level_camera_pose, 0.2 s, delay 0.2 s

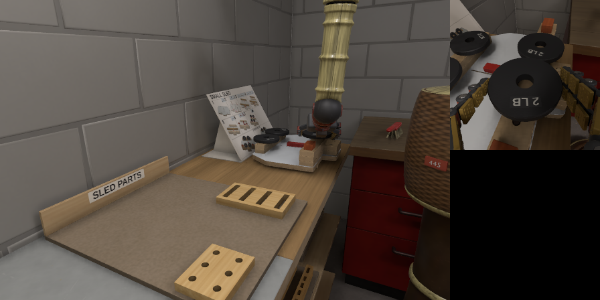R 344 280 1087, 18 48 86, 98 -1 -20, 109. Base. Camera 390, -1 29 96, 100 3 0
R586570522518548586598499480109 B500500500

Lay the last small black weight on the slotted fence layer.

R586571522499547588600498502100
